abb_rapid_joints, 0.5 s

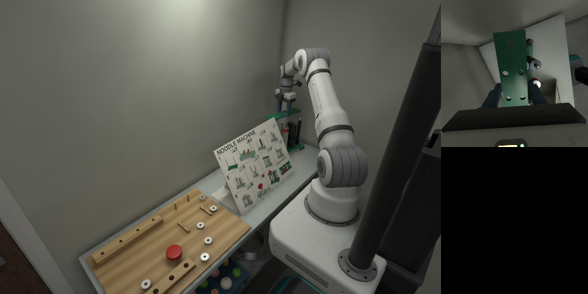R joints 44 53 62 0 65 60, 553 -485 229, -1 0 -100, -97 25 1, 55. Torso joints 597. Base. Camera -122 649 810, 62 -59 -53, -71 -71 -4
MoveAbsJ [44.5,53.0,62.4,-0.3,65.0,60.4], vmax, fine, tool0;
g_MoveTo 55.4;
Set_torso [596.8];
Set_base [0.0,0.0,0.0];

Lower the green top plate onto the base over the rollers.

MoveAbsJ [45.7,48.9,71.0,-0.3,60.5,59.2], vmax, fine, tool0;
g_MoveTo 45.7;
